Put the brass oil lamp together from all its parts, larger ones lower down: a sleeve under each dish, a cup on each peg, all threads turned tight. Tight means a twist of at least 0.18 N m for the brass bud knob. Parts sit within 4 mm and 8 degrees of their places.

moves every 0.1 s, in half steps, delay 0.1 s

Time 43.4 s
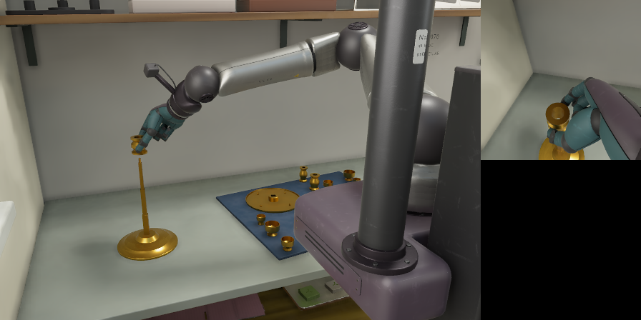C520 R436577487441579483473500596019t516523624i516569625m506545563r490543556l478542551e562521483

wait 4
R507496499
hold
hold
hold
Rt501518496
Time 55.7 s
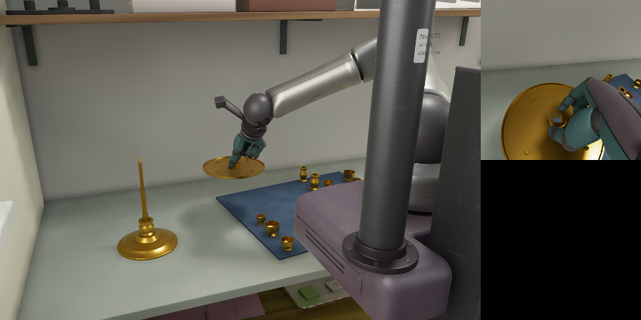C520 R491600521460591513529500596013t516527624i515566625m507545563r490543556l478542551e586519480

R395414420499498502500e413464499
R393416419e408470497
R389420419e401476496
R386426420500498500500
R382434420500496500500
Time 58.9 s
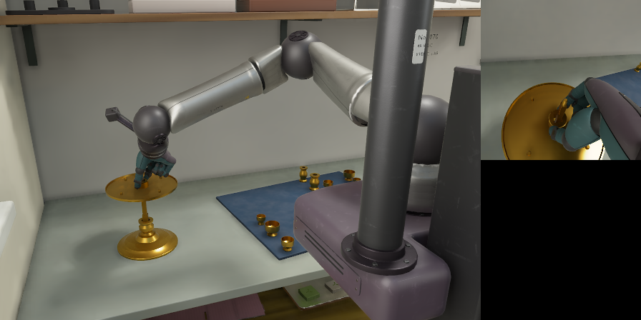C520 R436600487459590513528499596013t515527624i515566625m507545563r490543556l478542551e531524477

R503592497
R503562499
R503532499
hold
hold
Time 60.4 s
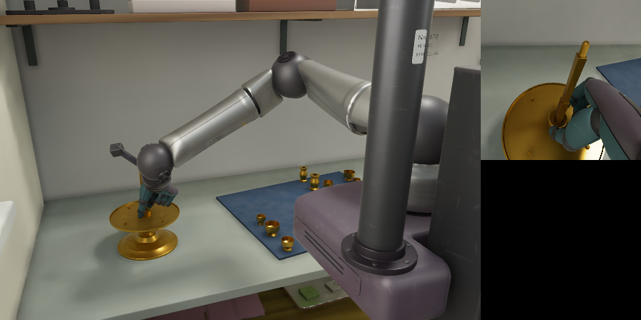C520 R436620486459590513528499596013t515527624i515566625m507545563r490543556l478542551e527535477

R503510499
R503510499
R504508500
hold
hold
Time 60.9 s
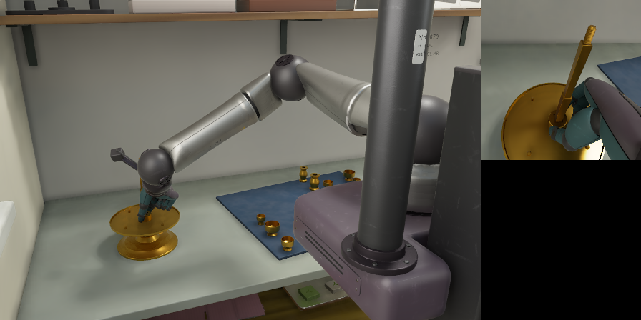C520 R436623486459590513528499596013t515527624i515566625m507545563r490543556l478542551e526536477

Rt504531488i506469487
Rt501514496i502485496
R503498499t500499500i500501500
Rt500498500i500503500
R503496499t500496500i500505500
R506492496t500491500i500509500m500499504r500499502l500499501
R523474492i500507500m500499506r500498506l501498505
R547456488498500499500t500495500i500504500m500500507r500498504l500498504
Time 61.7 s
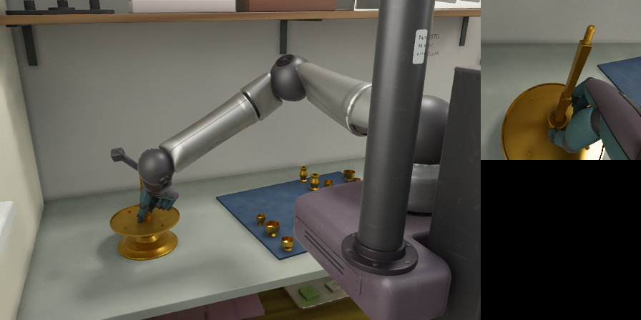C520 R436623487459590513528499596021t515522624i515572626m507544563r490543556l478542551e526536477

R580450491497498492500t501500500m500500506r500497504l501498506
R611458496495498482500t500496500i500505500m500500505r500498504
R634478503492498473500m500500504l501500504e584450521
R645496508490498467500l500500502e588456519
R650508511489498465500r500500502e587466516
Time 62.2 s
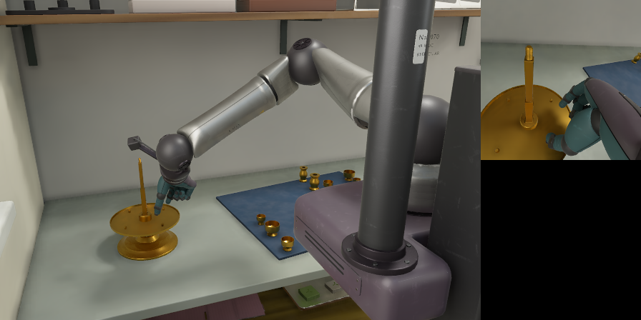C520 R451616485464593511527499596032t515514624i515579626m507544573r490539563l479539558e537527480

R654512512490498463500l500500501e585464511
R654514512490498463500e582466507
R654514512490498463500r500501501e579466504
R653516514490498463500e576468500
R653516514490498463500e575470498
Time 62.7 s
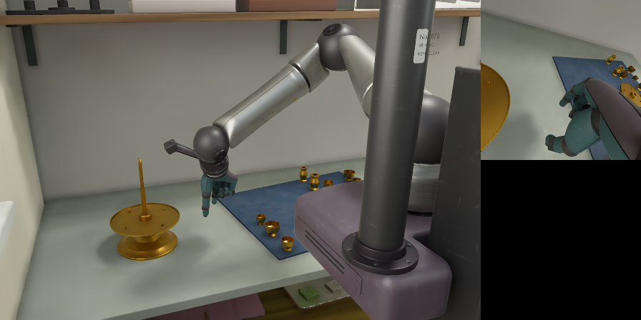C520 R480618488487599504525500597035t515513624i515581626m507544574r490540565l479539560e553520482

R653518514490498463500e572472494
R648522512491498466500e566478494
R624534510491498470500e549494497
R593542506492498477500
R556536502496500485500
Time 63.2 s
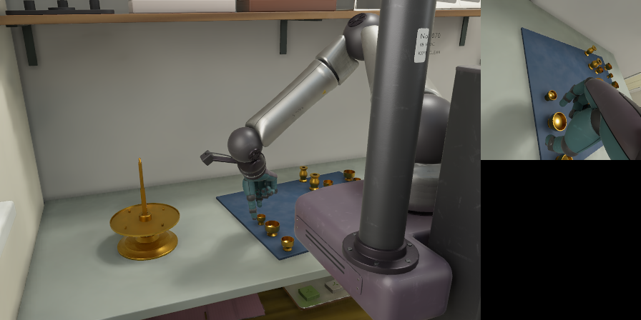C520 R509622490510599498524500597035t515513624i515581626m507544574r490540566l479539560e567516482

hold
hold
R504502500
hold
hold
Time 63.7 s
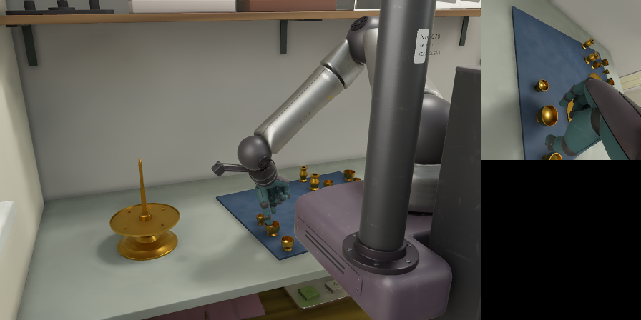C520 R516627491517598496524500597035t515513624i515581626m507544574r490540566l479539560e568517482

hold
hold
R501500498
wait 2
R504514506
R505526513
R506536516
R507538514t500505500i500495500
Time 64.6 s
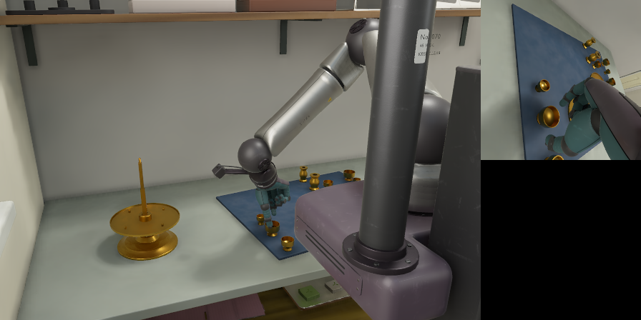C520 R517630492517598496524500597035t515513624i515581626m507544574r490540566l479539560e568518482

R505534509
R505532504t500505500i500495500
R504522502t500504500i500494500
Rt500504500i500494500
Rt500504500i500494500
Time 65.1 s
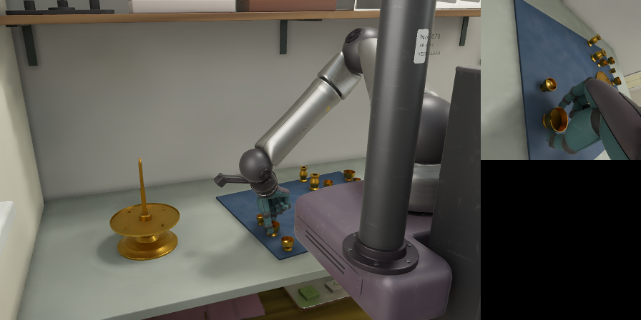C520 R517636494517598496524500597025t515518624i515574626m507544574r490540566l479539560e567523484

Rt500504500i500494500
R501500498t501502499i501496499
Rt500507499i501492498m500500498r500500498l500500498
Rt501511498i502489497m500500497r500500497l501500497
hold
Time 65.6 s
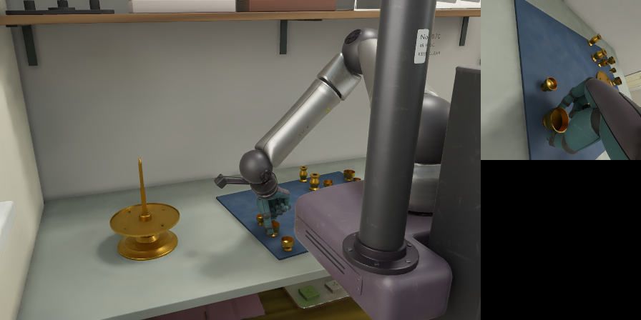C520 R517636494517598496524500597022t515520624i515570625m507544573r490540565l479539559e567524484

Rt501512498i501489498m500500497r500500497l501501497
Rt501512498m500500497r500500497
Rm500500497l500500498
Rm500500497r500500497l500500498
R503494499
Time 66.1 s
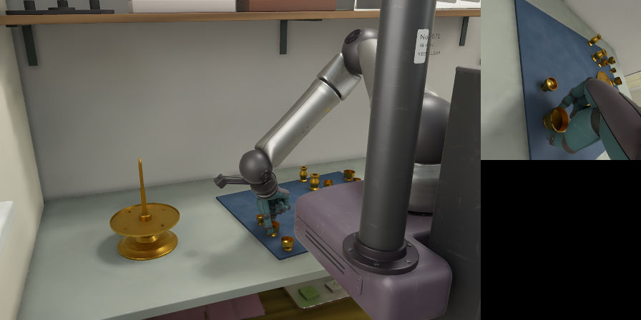C520 R517636494517598496524500597021t515520624i515570625m507544568r491540561l479540555e566524484

R500468500m500500497r500501497l500501498e513478495
R492436503500498500500e516460487
R464416513500496500500m500500497l500501498
R432412525500494500500r499501498
R399428537500490500500
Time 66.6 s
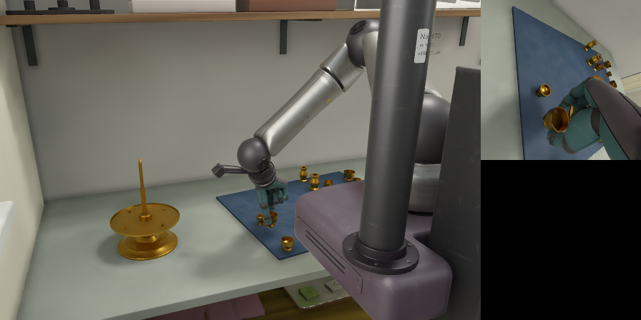C520 R516629494517599496523500597021t515521624i515570625m507544565r491541558l479541552e568519483

R376444544500488500500m500501499r499501499l500501499
R365456550500488500500e419514500
R360462551500488500500
R360464552500488500500
R358464552502486501500
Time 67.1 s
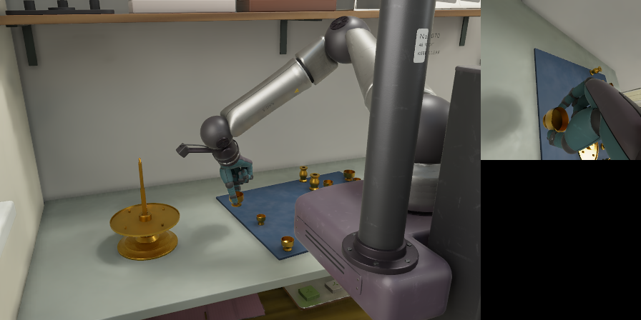C520 R494618503518598497517500599022t515521624i515570625m507545563r490542556l478542551e556517482

R358464552502486501500
R358464552501486503500
R357466549501486503500
R356466545501486503500
R355470528502486501500
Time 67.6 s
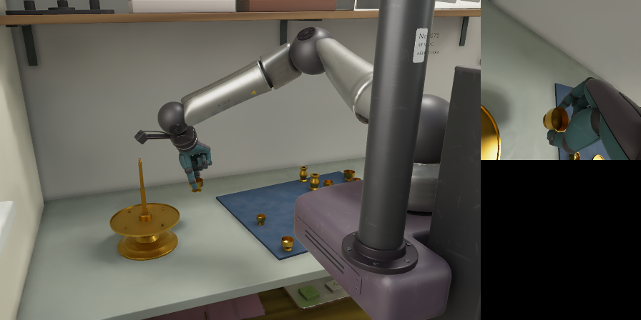C520 R463611514518598498507500600022t515521624i515570625m507545563r490542556l478542551e538523479

R353476508502486501500
R358486475502484501500
R365498444502484501500
R383512412502484501500
R402524394501484503500e425538448
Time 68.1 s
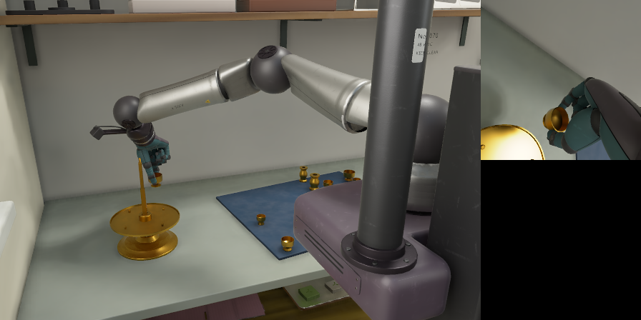C520 R435608513518598500497500600022t515521624i515570625m507545563r490542556l478542551e516531470

R429538402501488503500
R454548421499490502500
R476540450
R488526473
hold
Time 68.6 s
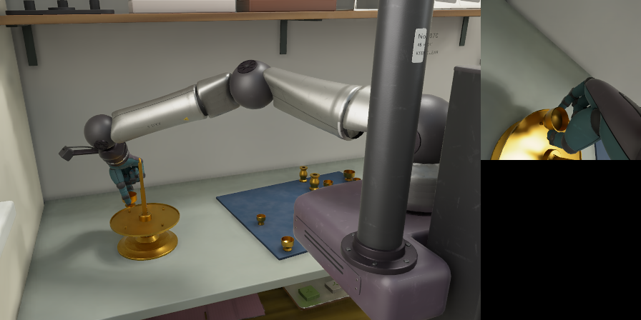C520 R423616497517598501490500599022t515521624i515570625m507545563r490542556l478542551e505537462

hold
R503498499t499511498i502488497r500501500
hold
hold
hold
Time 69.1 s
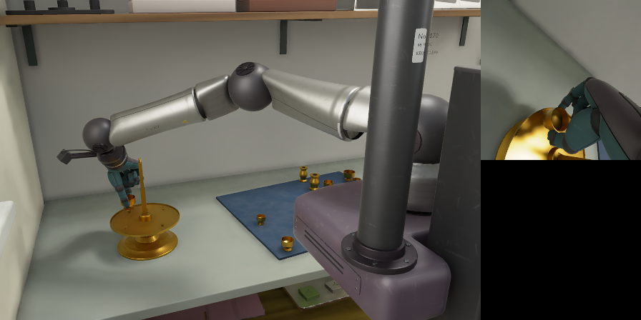C520 R422617497517598501490500599022t514520624i515569625m507545563r490543556l478542551e504538461

R504496500
hold
hold
Rt501512498
R503496497
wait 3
R502506496
R500514496
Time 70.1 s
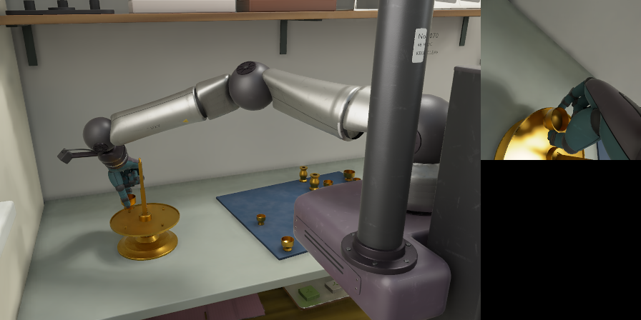C520 R423616497517598501490500599022t514520624i515569625m507545563r490543556l478542551e504538462

R500520496
R501520498
hold
Rt502512498
hold
